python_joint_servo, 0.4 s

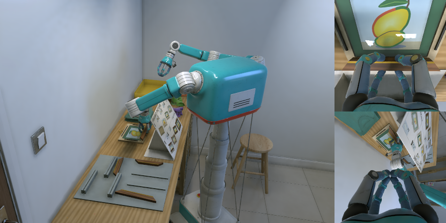R joints 85 5 -47 52 91 -80 -89, 491 144 397, -13 57 -81, -81 41 41, 5, tips 0 -9 124, 9 0 123, 0 9 123, -9 0 123. L joints 34 51 -58 92 -121 73 46, 404 316 43, -2 -2 -100, 100 3 -2, 34, tips 0 23 121, 24 0 123, 0 -24 123, -24 0 122. Torso joints 579. Base. Camera -1107 1143 1079, 74 -49 -46, -54 -84 4
right.servo_j([1.487, 0.092, -0.812, 0.911, 1.588, -1.403, -1.556])
right.gripper.move(0.005)
right.move_thumb(0.000, -0.009, 0.124)
right.move_index(0.009, 0.000, 0.123)
right.move_middle(0.000, 0.009, 0.123)
right.move_ring(-0.009, 0.000, 0.123)
left.servo_j([0.587, 0.886, -1.014, 1.602, -2.106, 1.276, 0.800])
left.gripper.move(0.034)
left.move_thumb(0.000, 0.023, 0.121)
left.move_index(0.024, 0.000, 0.123)
left.move_middle(0.000, -0.024, 0.123)
left.move_ring(-0.024, 0.000, 0.122)
torso.move(0.579)
base.move(0.000, 0.000, 0.000)

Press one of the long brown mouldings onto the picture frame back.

right.gripper.move(0.004)
right.move_thumb(0.000, -0.009, 0.123)
left.servo_j([0.581, 0.865, -1.023, 1.564, -2.112, 1.256, 0.784])
left.gripper.move(0.019)
left.move_thumb(0.000, -0.005, 0.104)
left.move_index(-0.019, -0.002, 0.089)
left.move_middle(0.001, 0.019, 0.088)
left.move_ring(0.018, -0.002, 0.089)
